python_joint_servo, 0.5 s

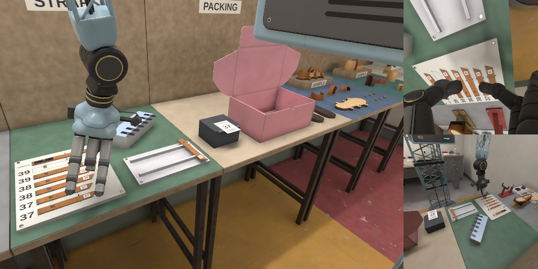R joints -41 66 -16 112 -47 -19 -67, 607 279 99, 22 14 -96, -85 51 -12, 30, tips 0 -28 157, 30 123 159, 0 26 160, -30 125 157. Torso joints 786. Base. Camera 12 442 496, 64 -60 -49, -66 -75 5
arm.servo_j([-0.707, 1.154, -0.279, 1.956, -0.816, -0.331, -1.170])
arm.gripper.move(0.030)
arm.move_thumb(0.000, -0.028, 0.157)
arm.move_index(0.030, 0.123, 0.159)
arm.move_middle(0.000, 0.026, 0.160)
arm.move_ring(-0.030, 0.125, 0.157)
torso.move(0.786)
base.move(0.000, 0.000, 0.000)

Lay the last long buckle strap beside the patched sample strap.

arm.servo_j([-0.715, 1.172, -0.433, 2.165, -0.491, -0.615, -1.157])
arm.gripper.move(0.031)
arm.move_index(0.030, 0.125, 0.156)
arm.move_ring(-0.030, 0.124, 0.157)
